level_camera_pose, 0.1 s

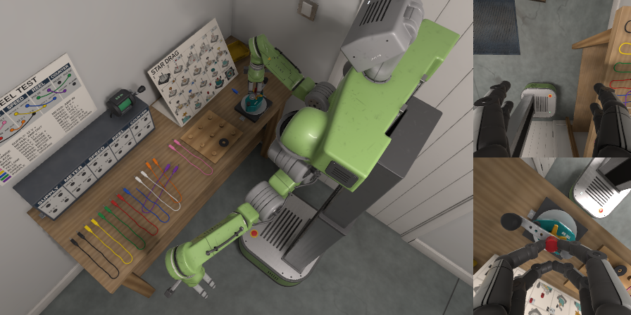R 129 1183 976, 0 100 0, -1 0 -100, 15, tips 19 -16 145, 18 15 145, -18 5 142, -18 -5 142. L -94 1119 166, 0 100 1, -79 -1 62, 126, tips 18 74 147, 18 -74 147, -18 -74 147, -18 74 147. Base. Camera 1309, 4 88 47, 100 -4 0
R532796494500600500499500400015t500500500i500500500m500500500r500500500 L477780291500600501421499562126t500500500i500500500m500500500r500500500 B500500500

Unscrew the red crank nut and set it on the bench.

R532796494500600500500500400000t500524488i500466480m500476485r500524485 L476780291
